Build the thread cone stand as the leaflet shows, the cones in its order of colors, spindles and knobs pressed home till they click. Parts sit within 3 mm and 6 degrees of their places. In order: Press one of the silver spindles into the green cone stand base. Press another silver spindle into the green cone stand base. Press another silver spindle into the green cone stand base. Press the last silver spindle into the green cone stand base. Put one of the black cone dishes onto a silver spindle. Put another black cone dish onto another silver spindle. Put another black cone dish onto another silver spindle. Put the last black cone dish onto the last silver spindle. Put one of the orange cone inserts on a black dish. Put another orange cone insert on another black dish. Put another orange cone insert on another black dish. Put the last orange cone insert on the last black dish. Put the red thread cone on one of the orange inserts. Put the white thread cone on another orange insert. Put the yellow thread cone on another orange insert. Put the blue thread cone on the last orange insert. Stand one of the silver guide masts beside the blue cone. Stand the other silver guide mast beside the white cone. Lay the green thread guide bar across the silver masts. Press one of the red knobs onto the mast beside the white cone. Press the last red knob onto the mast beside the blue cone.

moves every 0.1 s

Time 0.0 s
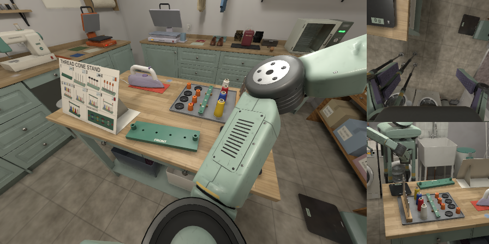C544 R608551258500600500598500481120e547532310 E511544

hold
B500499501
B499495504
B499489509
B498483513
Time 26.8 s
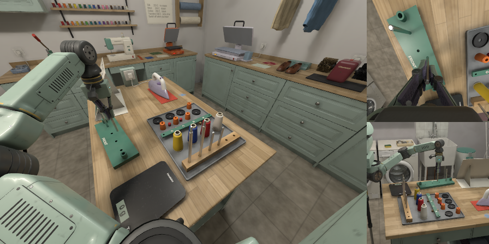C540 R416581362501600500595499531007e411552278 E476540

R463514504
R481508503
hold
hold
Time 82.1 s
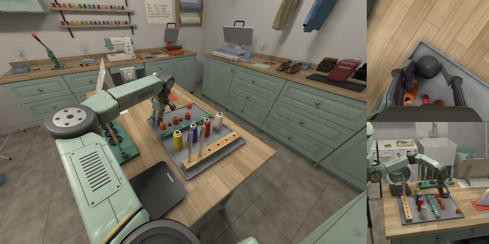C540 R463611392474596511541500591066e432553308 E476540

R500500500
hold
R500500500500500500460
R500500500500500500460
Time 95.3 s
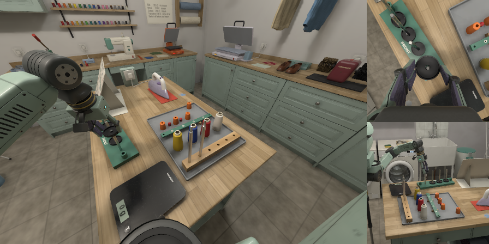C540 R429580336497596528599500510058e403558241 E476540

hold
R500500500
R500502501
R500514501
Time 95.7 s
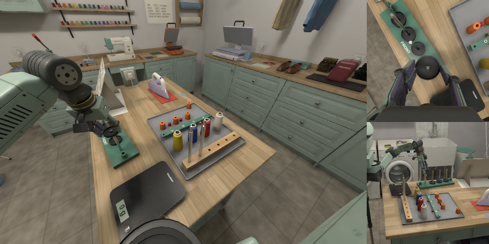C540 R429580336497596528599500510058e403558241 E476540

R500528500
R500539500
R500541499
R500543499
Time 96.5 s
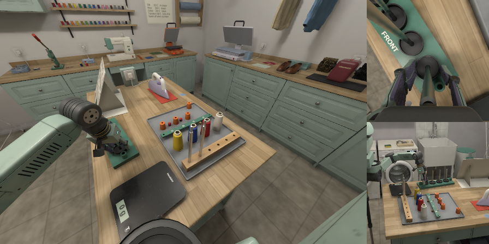C540 R429606336497596528599500510058e401573237 E476540

hold
hold
R500500500500500500508
hold
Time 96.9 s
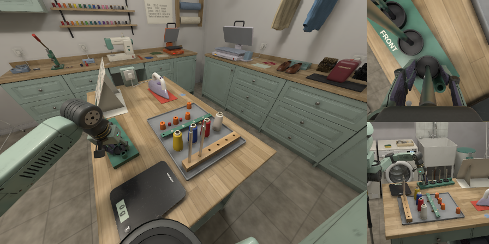C540 R429608336497596528599500510058e401574237 E476540

hold
hold
hold
hold
R500484500
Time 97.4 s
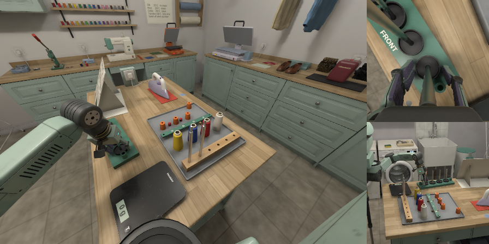C540 R429608336497596528599500510066e401574237 E476540

R500466500
R500448500
R500440501
R502437502
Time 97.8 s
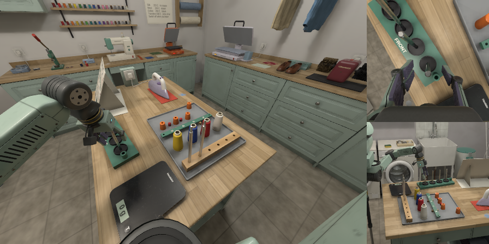C540 R428589336497596528599500510066e402563239 E476540

R505441505
R514456516500498500500
R524477528500496500500
R534496540500494500500
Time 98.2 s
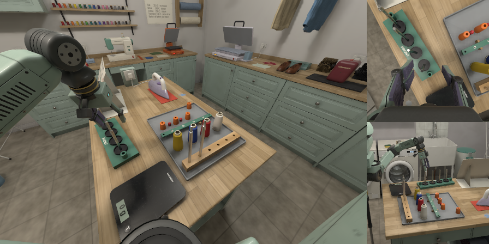C540 R434570342497596528599500513066e405551249 E476540

R539510546500493500500
R541516548501493500500
R543517550501493500500
R543517549501493500500
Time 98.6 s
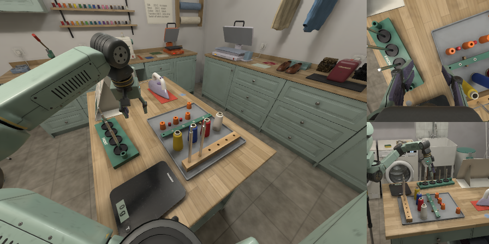C540 R449574358494596527598500521066e411545270 E476540

R543516549502492501500e522505558
R543517550502492501500e526508559
R543518549501493500500
R542517549501493500500
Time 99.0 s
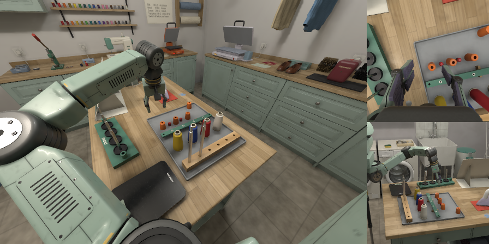C540 R469582381490596526594500533066e423545294 E476540

R543516549502493500500
R542517549502493500500
R542518549502493501500
R543518550502493501500
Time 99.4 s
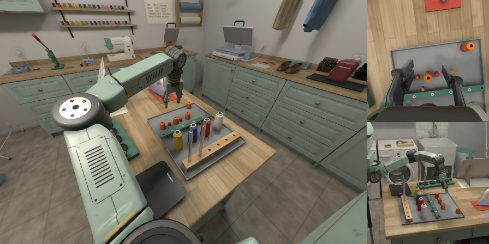C540 R486588400487596526591500542066e441547313 E476540

R543517550502493500500
R542517549502493500500
R540517547502493501500
R533514538502494501500
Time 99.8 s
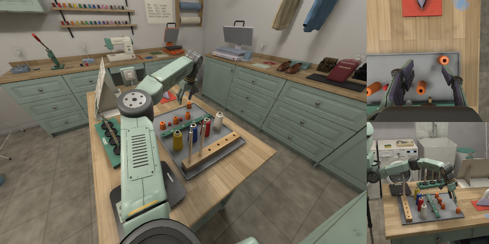C540 R504595420485596525586500552066e468553328 E476540

R524510528502496501500
R513506516501498500500
R504503507
hold
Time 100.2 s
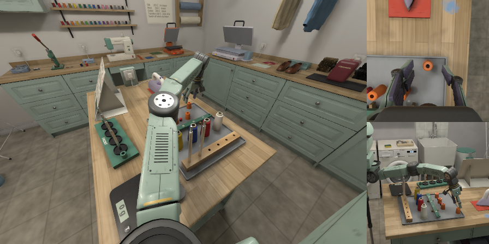C540 R511597428483595525584500555066e483556332 E476540

hold
R499501500
hold
R500506500500500500480
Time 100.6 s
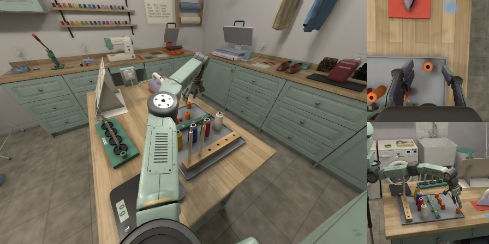C540 R511598428483595526584500555066e483556332 E476540

R500516500
R500523500
R500522500
R500516500
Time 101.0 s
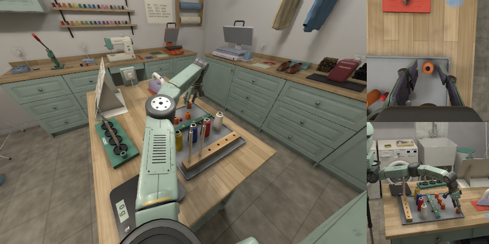C540 R511604428483595526584500555048e480559332 E476540

R500508500
hold
hold
R500499500500500500460
